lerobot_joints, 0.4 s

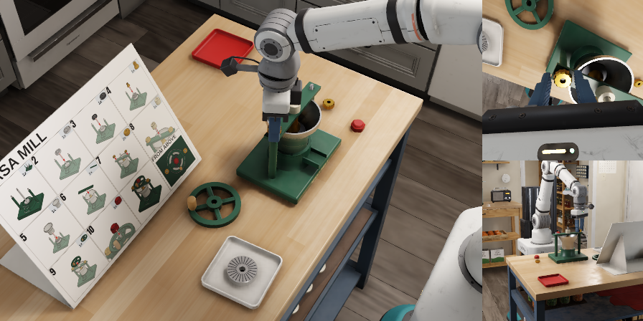R joints -7 14 103 1 63 159, 538 60 175, 0 1 -100, 46 -89 -1, 35. Torso joints 442. Base. Camera 142 834 1116, 33 -55 -77, -86 -52 0
{"j1.pos": -7.0, "j2.pos": 14.0, "j3.pos": 102.7, "j4.pos": 0.5, "j5.pos": 63.1, "j6.pos": 159.4, "grip.pos": 32, "t1.pos": 441.5, "forward.pos": 0.0, "left.pos": 0.0, "turn_left.pos": 0.0}

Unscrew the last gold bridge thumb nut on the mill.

{"j1.pos": -7.2, "j2.pos": 13.9, "j3.pos": 102.9, "j4.pos": 0.0, "j5.pos": 62.9, "j6.pos": 159.9, "grip.pos": 13, "t1.pos": 441.5, "forward.pos": 0.1, "left.pos": 0.0, "turn_left.pos": 0.0}
